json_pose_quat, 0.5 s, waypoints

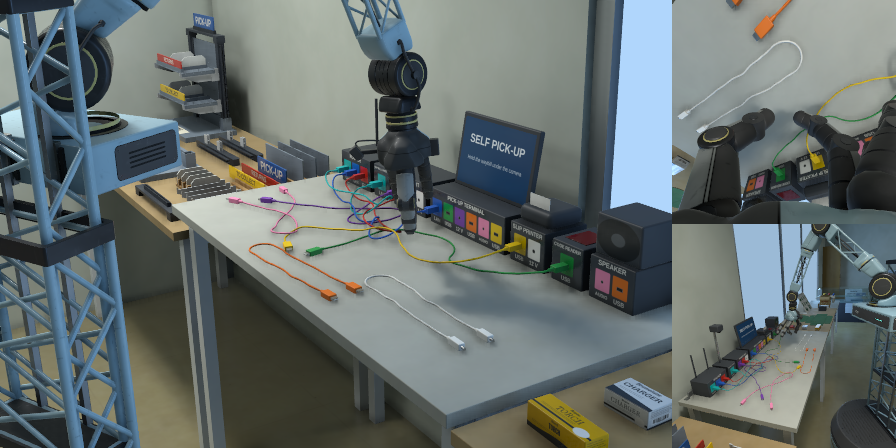R 504 -383 134, 1 -8 -100, 90 44 -3, 25, tips 0 -25 175, 30 124 157, 0 23 178, -30 124 157. Base. Camera -932 -1194 705, 78 53 -33, 55 -83 -4
{"arm": {"position": [0.504, -0.383, 0.134], "rotation": [0.024, 0.530, 0.847, -0.032], "gripper": 0.025, "thumb": [0.000, -0.025, 0.175], "index": [0.030, 0.124, 0.157], "middle": [0.000, 0.023, 0.178], "ring": [-0.030, 0.124, 0.157]}, "base": [0.000, 0.000, 0.000]}

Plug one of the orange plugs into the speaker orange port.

{"arm": {"position": [0.382, -0.280, 0.104], "rotation": [0.017, 0.756, 0.654, -0.021], "thumb": [0.000, -0.025, 0.176], "index": [0.030, 0.124, 0.158], "ring": [-0.030, 0.124, 0.158]}}
